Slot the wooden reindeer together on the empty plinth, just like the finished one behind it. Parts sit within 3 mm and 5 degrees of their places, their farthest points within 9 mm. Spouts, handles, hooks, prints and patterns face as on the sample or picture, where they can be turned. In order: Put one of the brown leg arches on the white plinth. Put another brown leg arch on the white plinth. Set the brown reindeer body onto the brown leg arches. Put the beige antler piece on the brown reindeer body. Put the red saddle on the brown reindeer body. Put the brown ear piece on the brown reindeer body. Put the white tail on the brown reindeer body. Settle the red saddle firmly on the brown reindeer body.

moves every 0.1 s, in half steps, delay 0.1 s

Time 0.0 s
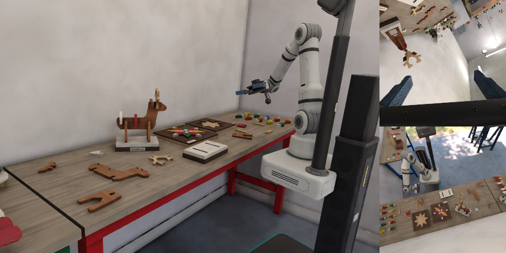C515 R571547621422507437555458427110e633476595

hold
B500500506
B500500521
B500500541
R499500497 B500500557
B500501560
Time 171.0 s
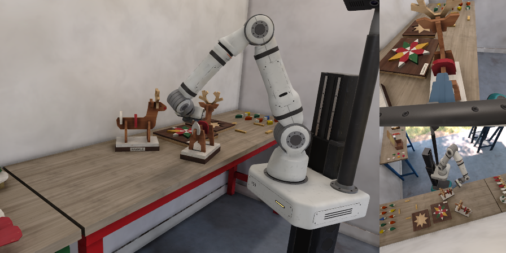C515 R511576562535548581591502459000e555481509

R511526506
R511526506
R511526506
hold
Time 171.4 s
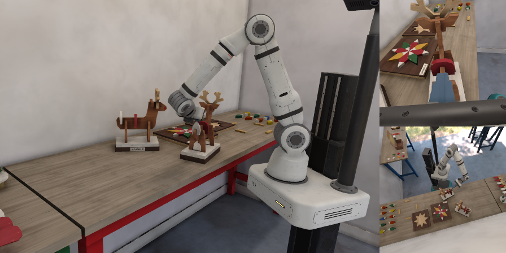C515 R512576561535548581591503459000e555481509

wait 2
R505520506
R503514503
R501502503
R501490503
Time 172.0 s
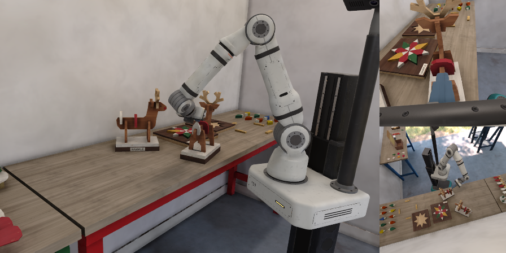C515 R512576561535548581591502459000e556481509

R501482503
R502476501
R500484500
hold
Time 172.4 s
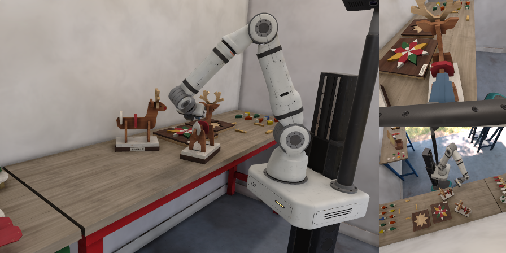C515 R512572562535550579591501459000e559479509

R500500500
hold
hold
R503502509497500501500
R506504521493500502500
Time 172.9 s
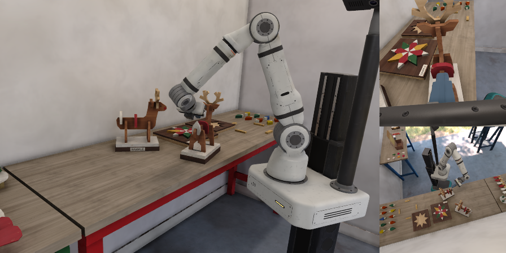C515 R512572562535550579591501459000e560479509

R513506538488500505500
R518510550486500506500
R520514555486500506500
R520520550490500505500
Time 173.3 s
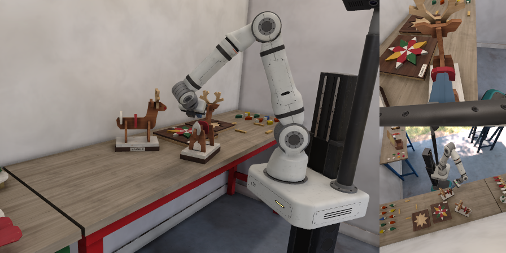C515 R515574570534557575591500459000e564478513

R516524541495500503500
R512526529
R507524519
R505522510
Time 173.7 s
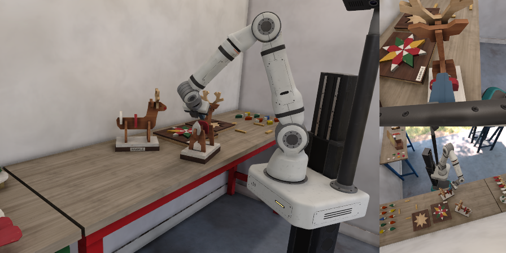C515 R518578577533560573591500459000e563478516

R505520506
R503522503
R501526504
R501528503
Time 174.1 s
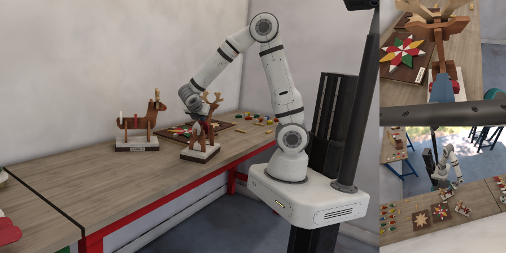C515 R518580578533559574591501459000e561479516

hold
hold
hold
R500524500
R499524497
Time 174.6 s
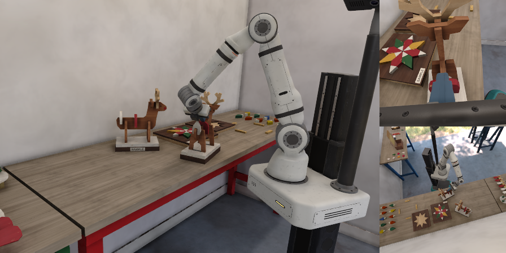C515 R518580578533558574591501459000e561479516

R497524495
R497524495
hold
R498524499
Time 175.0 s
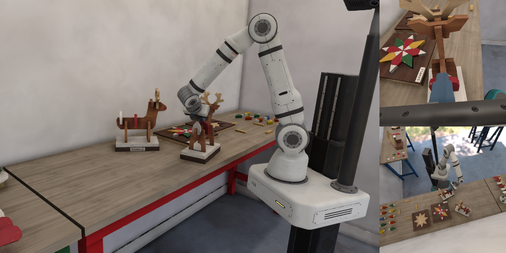C515 R518580577533558574591501459000e561479516

hold
hold
R500518500
R500512500
R501500498
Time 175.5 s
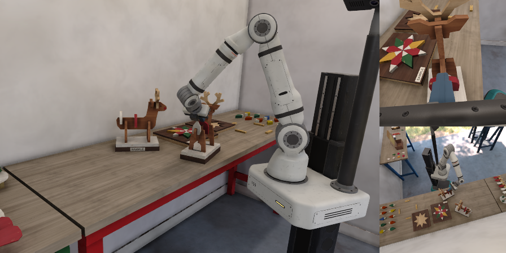C515 R518580577533558574591500459000e561479516

R499488496
R494474486
R488464473
R482462459
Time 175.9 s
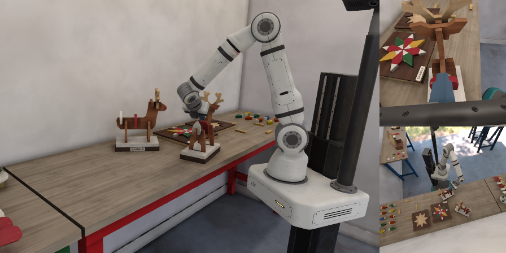C515 R517576575533560573591500459000e564478514

R478466451
R482474457
R487482469
R492490485
